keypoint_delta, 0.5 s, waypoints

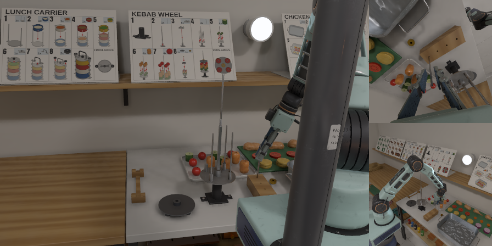R 286 460 1007, -37 93 9, -23 0 -97, 24. Base. Camera 603, 0 32 95, 100 -1 0

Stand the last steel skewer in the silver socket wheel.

R501500499493500478504500525 B500500500
